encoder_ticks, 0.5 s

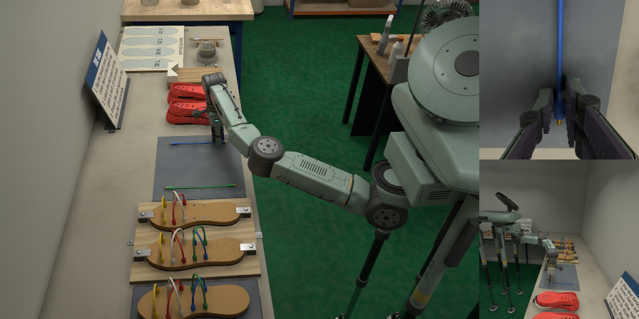R joints 22 97 87 52 -97 -98 106, 661 -498 19, -6 0 -100, -1 -100 0, 13. Torso joints 604. Base. Camera 736 752 1027, -9 -74 -66, -99 10 3
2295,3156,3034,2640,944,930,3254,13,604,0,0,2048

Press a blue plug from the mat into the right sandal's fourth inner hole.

2296,3156,3034,2639,944,930,3254,0,604,0,0,2048
